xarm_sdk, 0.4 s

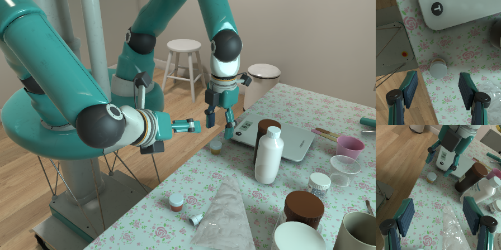R 499 -152 170, 0 87 -49, 87 25 43, 70. L 494 35 76, 0 0 -100, 97 -26 0, 60. Camera 841 -608 543, -49 69 -53, 81 58 2
right.set_servo_cartesian([499.3, -152.1, 170.2, 139.1, -49.2, 139.0])
right.set_gripper_position(620)
left.set_servo_cartesian([493.9, 35.0, 76.1, -179.9, 0.0, 75.2])
left.set_gripper_position(530)

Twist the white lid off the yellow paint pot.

right.set_servo_cartesian([494.2, -117.4, 131.4, 136.1, -72.9, 135.3])
left.set_servo_cartesian([492.6, 27.3, 41.1, -179.9, 0.0, 75.1])
left.set_gripper_position(461)
